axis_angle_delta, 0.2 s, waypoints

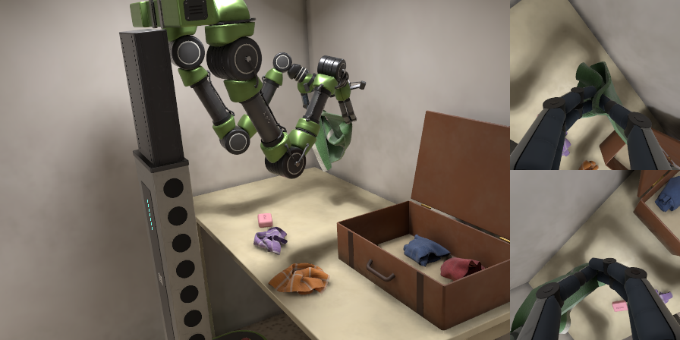R 569 -80 392, 31 1 -95, -59 -79 -20, 0, tips 0 -6 142, 12 0 142, -12 8 145. L 562 132 392, 31 1 -95, 67 -71 21, 0, tips 0 9 146, 12 -7 148, -12 -7 147. Base. Camera -469 -1557 815, 38 87 -31, 90 -43 -9

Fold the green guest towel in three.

right position: 0.0 -0.1 0.0; rotation: -0.94 -0.11 0.32 0.1; thumb: 0.0 1.4 -0.8; index: 0.0 -0.6 -0.3; middle: 0.0 -1.4 -0.7
left position: 0.0 0.1 0.0; rotation: 0.77 -0.07 0.64 0.2; thumb: 0.0 -2.6 -1.4; index: 0.0 2.0 -1.1; middle: 0.0 2.1 -1.0
base: 0.0 0.0 0.0
